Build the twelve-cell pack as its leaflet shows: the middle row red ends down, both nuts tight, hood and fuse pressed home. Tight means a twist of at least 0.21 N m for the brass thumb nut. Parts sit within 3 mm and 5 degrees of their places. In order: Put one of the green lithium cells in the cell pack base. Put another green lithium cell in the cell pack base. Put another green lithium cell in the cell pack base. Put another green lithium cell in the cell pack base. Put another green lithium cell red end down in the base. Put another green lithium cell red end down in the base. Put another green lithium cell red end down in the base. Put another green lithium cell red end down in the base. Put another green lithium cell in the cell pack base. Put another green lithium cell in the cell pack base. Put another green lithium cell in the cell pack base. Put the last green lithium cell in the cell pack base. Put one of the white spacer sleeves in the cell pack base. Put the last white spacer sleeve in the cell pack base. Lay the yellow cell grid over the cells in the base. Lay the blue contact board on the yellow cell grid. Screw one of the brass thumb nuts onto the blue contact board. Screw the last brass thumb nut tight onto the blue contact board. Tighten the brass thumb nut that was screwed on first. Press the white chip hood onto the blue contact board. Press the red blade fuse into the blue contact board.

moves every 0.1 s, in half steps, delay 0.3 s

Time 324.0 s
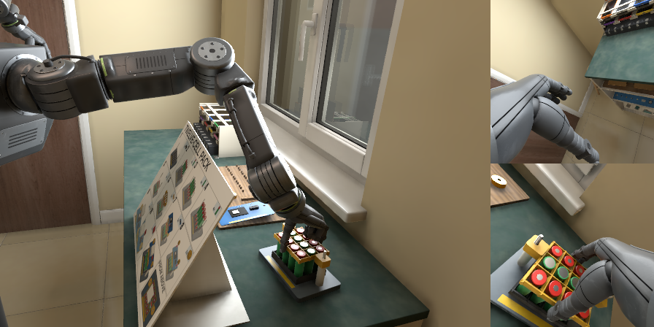C522 R538602405500600502590499544077t513496605i520586606m505585605r491536547l482535543e485517441 L333533542500600500472500404080t513510603i518411604m503410605r489410602l476412586e260480481

R496492499t500503500i500500499m500498499r500499507l501498506
R496466499t500511501i500492500m500491500
R495436503t499513501i500487501m500488500
R490416520500492500500t499512500i500487500m500488500
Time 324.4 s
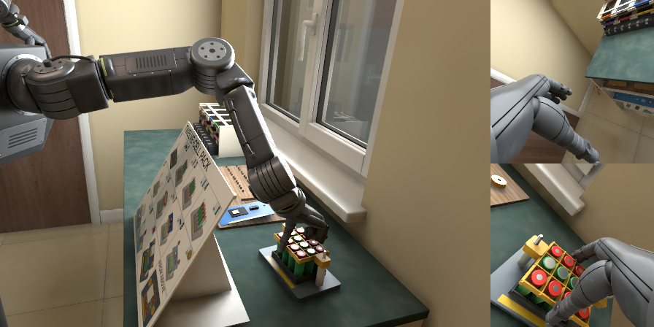C522 R538602405500600502590499544081t513491604i520587605m505590606r492535550l482535545e485517441 L333533542500600500472500404080t513510603i518411604m503410605r489410602l476412586e260480481

R483412545500482500500t500511500i500488500m500488500e470440541
R472434575498468499500t500512500i500489500m500488500e466434540
R464460596498458499500t500513500i500488500m500488500e463440542
R460482605498452499500t500511500i500489500m500488500e465446534
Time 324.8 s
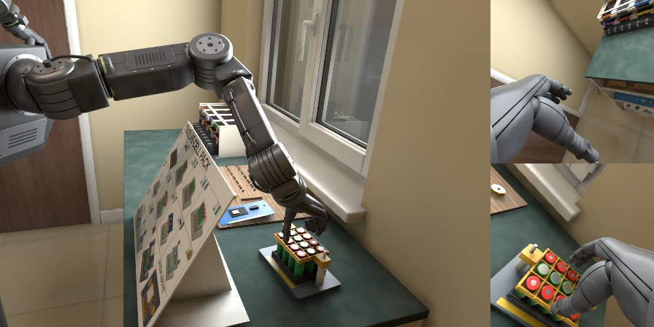C522 R538594406501600502589499545060t512504605i520575606m505577605r492534556l482533550e483513444 L333533541500600500472500404080t513510603i518411604m503410605r489410602l476412586e260480481

R460496603499450498500t500503500i500494500m500495500e469456529
R464504592499448498500t500503500i500497500m500495500e474468524
R467508580499448498500t500503499i499498499m500498499e483474510
R470512568499448498500t501508498i499495499m500496499r500500498l500500499e490476497
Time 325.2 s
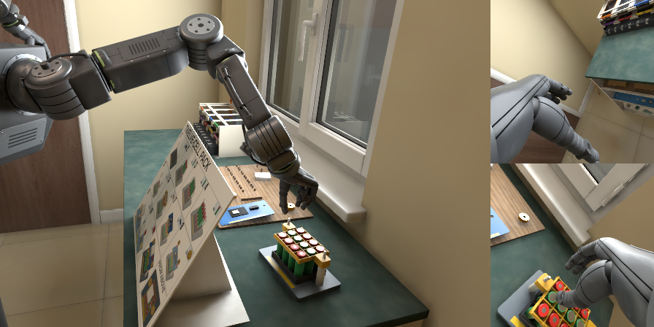C522 R534586417501600501581499558034t512517605i520562606m505564605r492534556l482533550e478504451 L333533542500600500472500404080t513510603i518411604m503410605r489410602l476412586e260480481

R475514559499448498500t500501500i500499500m500499500r500500499l500500501e495486495
R478514550499450498500t500504500i500498500m500498500l500500499e500492492
R479516544499450498500t500498501i500502501m500500501r500500501l500500501e503490482
R480516540501450496500e507496481
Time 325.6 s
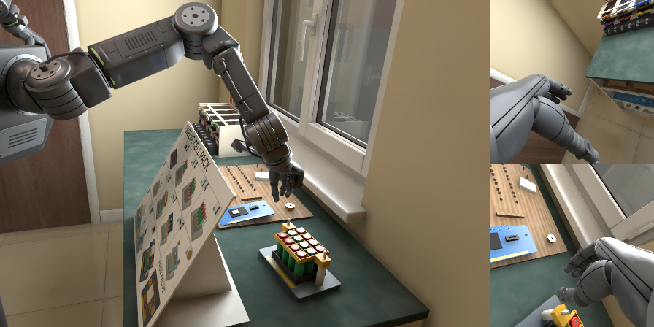C522 R528587433502600500559499581021t513523604i519555605m505557605r492534555l482533550e474499453 L333533542500600500472500404080t513510603i518411604m503410605r489410602l476412586e260480481

R480518534501448496500i500502500e508502486
R481520532499448496500e510500480
R481520530499448498500e510502480
R483520531499450498500e510508486
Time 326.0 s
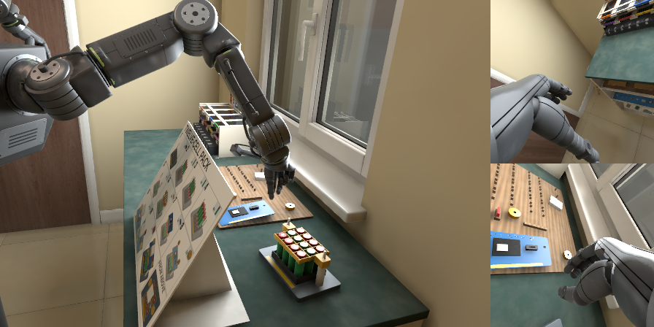C522 R525590441504600499534499594020t513524604i520556606m505557606r492534555l482533550e475498451 L333533542500600500472500404080t513510603i518411604m503410605r489410602l476412586e260480481

R481522532499450496500
R480524534499450496500e508516500
R479528538499450496500e509512492
R477534545501452498500e510518494
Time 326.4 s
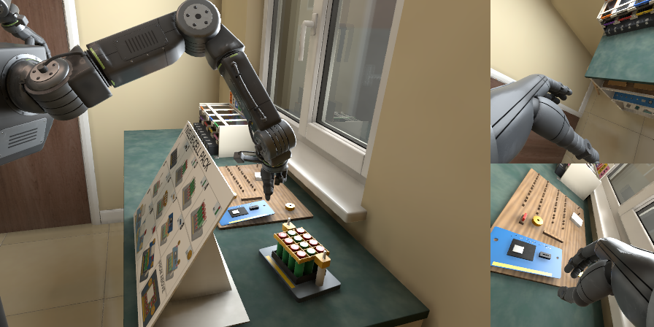C522 R522594446506600500506499600021t513523605i520556605m505557606r492534555l482533550e476498448 L333533542500600500472500404080t513510603i518411604m503410605r489410602l476412586e260480481

R475540553501456498500
R472544556501470498500
R474542555
R480530540e494520527
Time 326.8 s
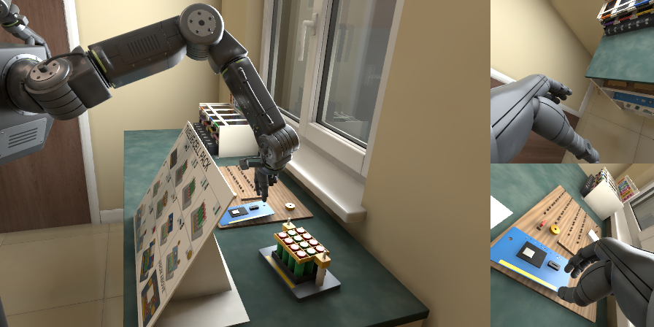C522 R519598452508600502478500598021t513523605i520557605m505557606r492534555l482533550e478500448 L333533542500600500472500404080t513510603i518411604m503410605r489410602l476412586e260480481

R488516521
hold
hold
hold
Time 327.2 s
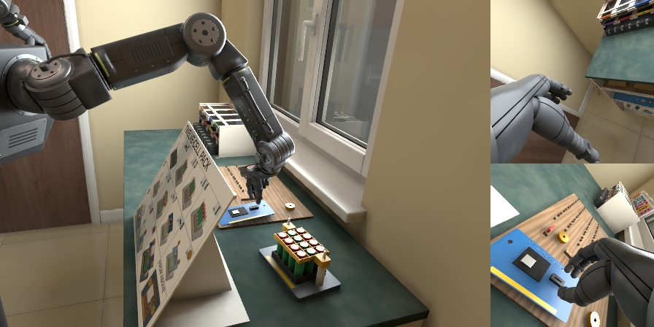C522 R516605460508600502466500594021t513523605i520557605m505557606r492534555l482533550e478504451 L333533542500600500472500404080t513510603i518411604m503410605r489410602l476412586e260480481

R498512501501500498500
R498526501
R498534501
R498532499
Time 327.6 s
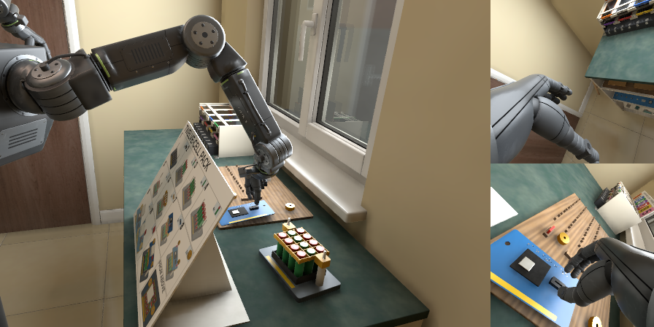C522 R515606462508600503466500594021t513523605i520557605m505557606r492534555l482533550e477505452 L333533541500600500472500404080t513510603i518411604m503410605r489410602l476412586e260481481

R499522498
hold
hold
Rt500499500
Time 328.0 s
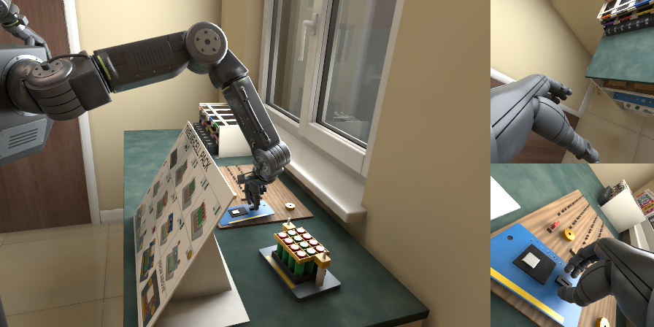C522 R515611462509600503466500594021t513523605i520557605m505557606r492534555l482533550e479508452 L333533542500600500472500404080t513510603i518411604m503410605r489410602l476412586e260481481

hold
hold
hold
hold
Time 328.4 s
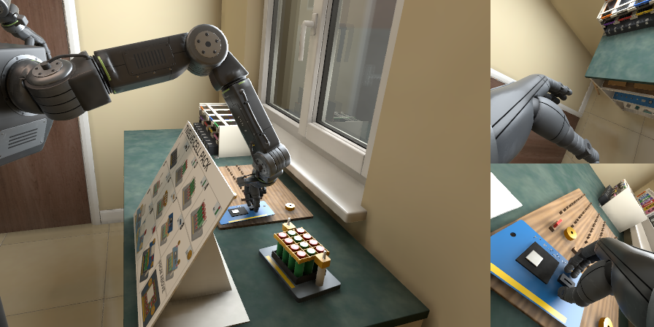C522 R514612462509600503466500594022t513523605i520556605m505557606r492534555l482533550e479510452 L333533542500600500472500404080t513510603i518411604m503410605r489410602l476412586e260481481

Rt500502500i500498500m500496499
Rt500505500i500496500m500494499
Ri500496500
Rt500505500i500496500m500495500
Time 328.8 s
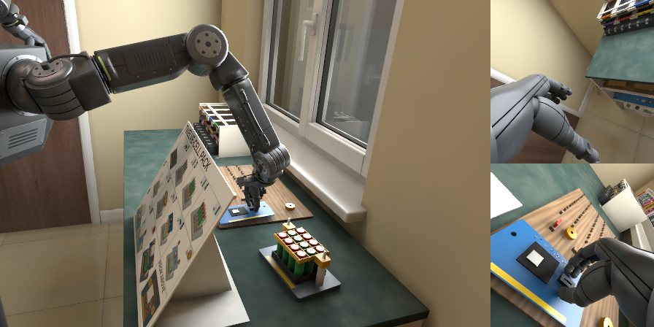C522 R514612462509600503466500594022t513522604i520556605m505557606r492534555l482533550e479510452 L333533542500600500472500404080t513510603i518411604m503410605r489410602l476412586e260481481

Rt500505500i500495500m500496500
Rt500505500m500498500
Rt500502500i500495500m500501500
Rt500504499i500499500m500498500
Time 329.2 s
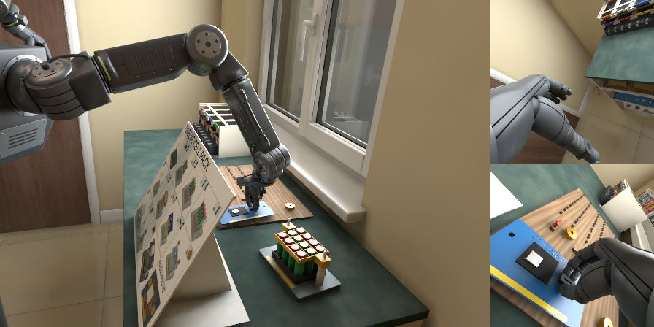C522 R514612462509600503466500594011t513527605i520552605m505550605r492534555l482533550e479510452 L333533542500600500472500404080t513510603i518411604m503410605r489410602l476412586e260481481

Rt501510497i499496498m499494498r500500499l500500498
Rt502515494i499493497m499491496r500500497l501500498
Rt502517494i499492497m499491496l501500498
Rt502517494r500500498l501500498
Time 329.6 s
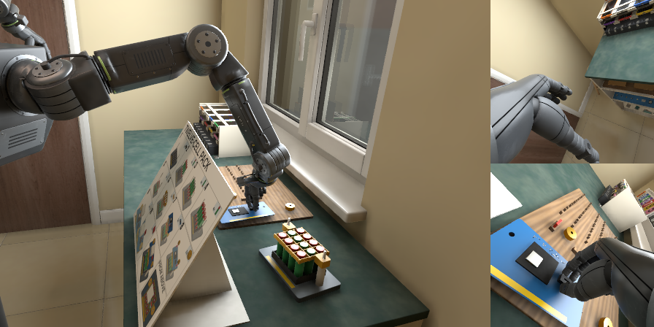C522 R514612462509600503466500594008t512529605i520550606m505550606r492534555l482533550e479510452 L333533542500600500472500404080t513510603i518411604m503410605r489410602l476412586e260481481

Ri498492497r500500498l501500498
Rr500500498l500500498
Rr500500498l500500498
hold
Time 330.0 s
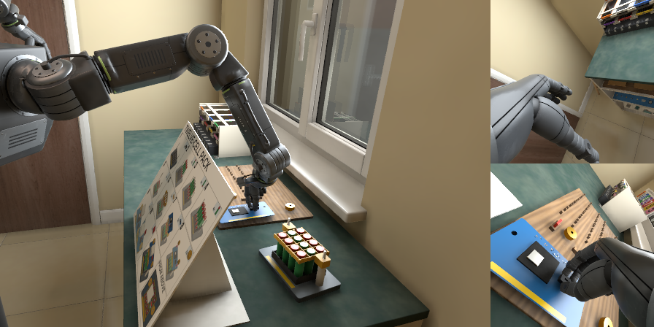C522 R515612462509600503466500594006t513530605i520549605m505549605r492534552l483533548e479510452 L333533542500600500472500404080t513510603i518411604m503410605r489410602l476412586e260481481

Rr500500498l500500498
R498498499
R498492499
R498484499t501516494r500501499l500501499
R498474499
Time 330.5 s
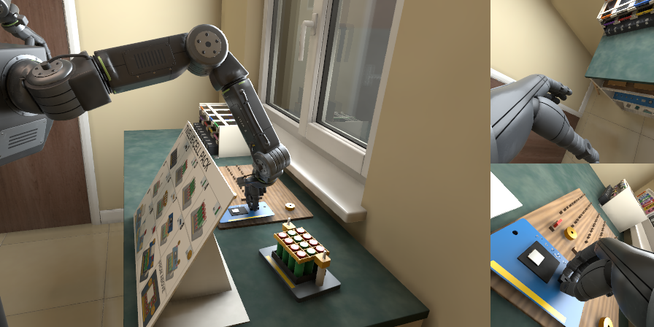C522 R515612462509600503466500594006t513530605i519549605m504549605r492533550l482533545e479510452 L333533542500600500472500404080t513510603i518411604m503410605r489410602l476412586e260481481

R499466498
R503450490500510500500
R508434479500520500500r500501499l500501499
R514426465499532502500
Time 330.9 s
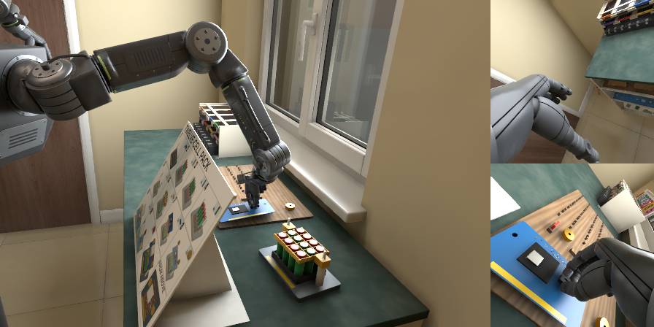C522 R515610462509600503466500594006t513530605i519549605m504549605r492534548l482534544e478508452 L333533542500600500472500404080t513510603i518411604m503410605r489410602l476412586e260481481

R521426450499542502500e485444479
R526438439499548502500e491454474
R530450432501550502500
R531460426501550502500
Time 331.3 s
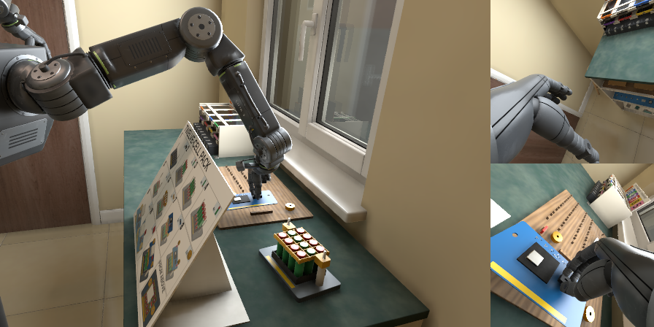C522 R516600459509600502477500597006t513530605i519549605m504549605r492535548l482535543e476502452 L333533542500600500472500404080t513510603i518411604m503410605r489410602l476412586e260481481

R534466424499550502500
R533470422499552502500
R535474422499552502500
R533478422499552502500
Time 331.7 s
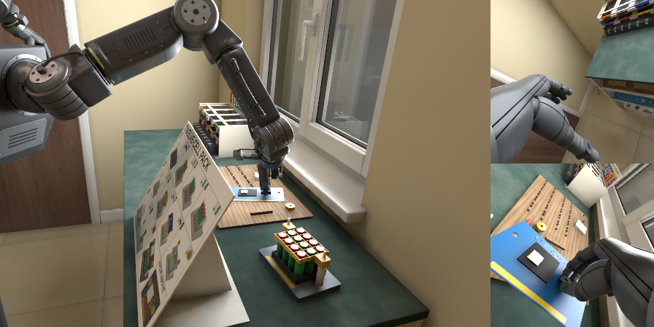C522 R521592448508600500504500600006t513530605i519549605m504549605r492535547l482535543e475495448 L333533541500600500472500404080t513510603i518411604m503410605r489410602l476412586e260480481

R533482422499552502500
R533486422500552500500
R533488422500552500500
R531492421500550500500e510504474
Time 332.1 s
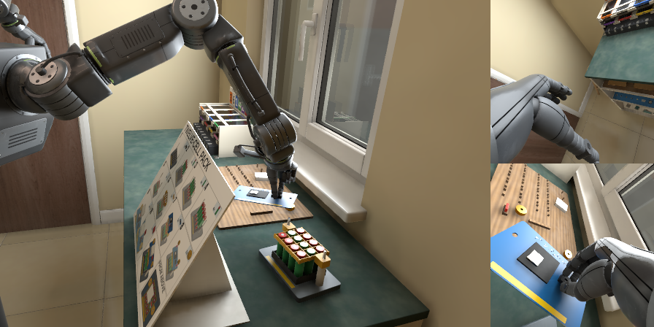C522 R527588436506600498532500595006t513530605i519549605m504549605r492535547l482535543e476494444 L333533542500600500472500404080t513510603i518411604m503410605r489410602l476412586e260480481

R531494421500550500500e512506472
R531498419502552501500
R532500418502552501500
R533506414501552502500t500516494r499501499
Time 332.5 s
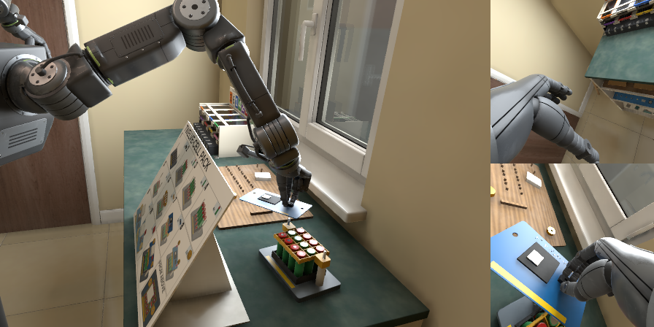C522 R532587425505600496555500584006t513530605i519549605m504549605r492535547l482535543e477494441 L333533542500600500472500404080t513510603i518411604m503410605r489410602l476412586e260480481

R536510410500550500500
R534512416500544500500
R530512425500536500500
R519510449500524500500
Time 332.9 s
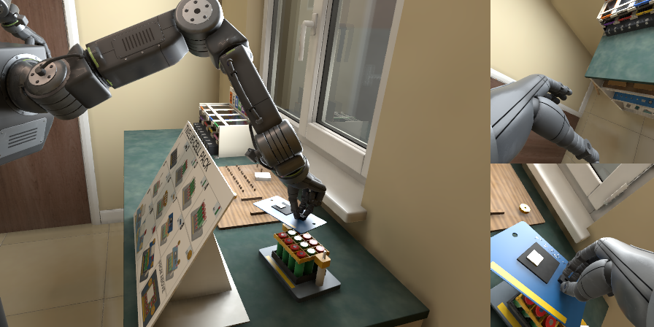C522 R537587412502600496576500565006t512530605i519549605m504549605r492535547l482535543e480496436 L333533542500600500472500404080t513510603i518411604m503410605r489410602l476412586e260480481

hold
R501500488
hold
hold
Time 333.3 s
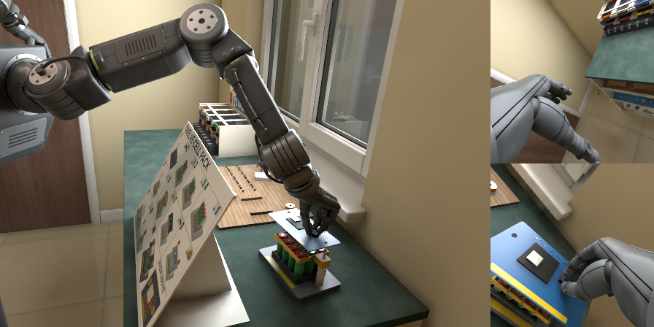C522 R542589400501600497589501546006t512530604i519549605m504549605r491536547l482535543e483501431 L333533541500600500472500404080t513510603i518411604m503410605r489410602l476412586e260480481

hold
R496508499504500499500
R496516499507498498500
R496520499
R498520499504498499500
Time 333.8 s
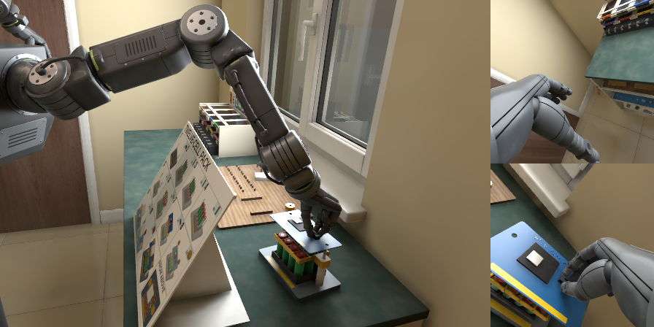C522 R543590399501600496589501545006t512530604i519549605m504549605r491536547l482535543e483502431 L333533542500600500472500404080t513510603i518411604m503410605r489410602l476412586e260480481

hold
hold
hold
hold
